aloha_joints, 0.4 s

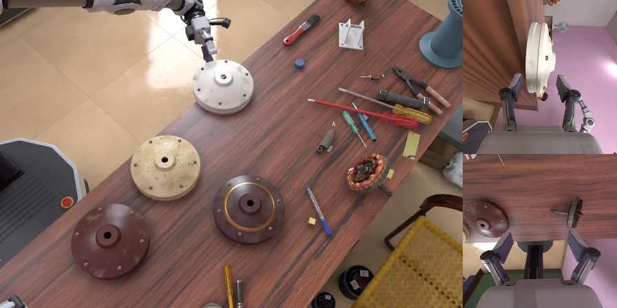R joints 129 -16 66 11 -63 7, 660 -97 239, 0 0 -100, 0 -100 0, 96. L joints 52 63 33 112 -109 -47, 385 733 28, 88 -47 -9, 8 -4 100, 63. Torso joints 618. Camera 949 106 1006, -27 38 -89, 74 67 6
[0.906, 1.107, 0.582, 1.952, -1.907, -0.829, 0.66, 2.254, -0.283, 1.144, 0.200, -1.097, 0.130, 1.00, 0.618]

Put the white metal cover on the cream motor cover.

[1.076, 1.094, 0.701, 1.827, -1.835, -0.900, 0.59, 2.256, -0.283, 1.146, 0.201, -1.096, 0.130, 1.00, 0.618]
